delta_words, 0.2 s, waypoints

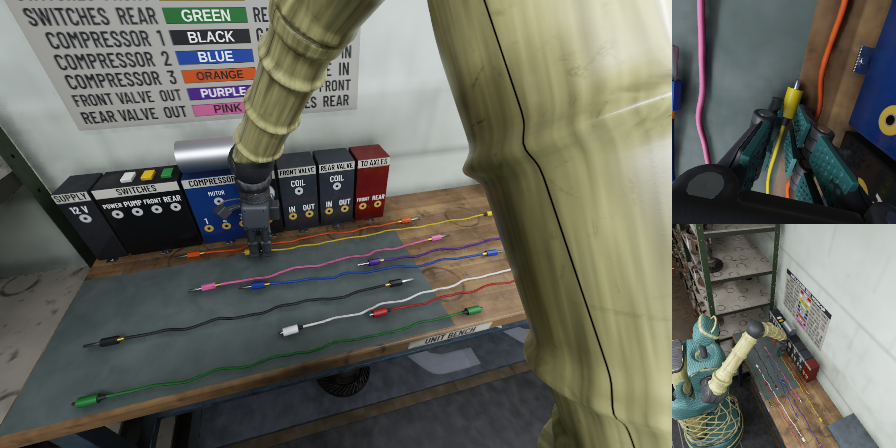R -187 479 509, -9 100 -1, -16 0 99, 13. Head -4 39. Camera 499, 0 62 78, 100 0 0

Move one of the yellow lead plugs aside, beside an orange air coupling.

R left 26 up 13 near 8 close 6
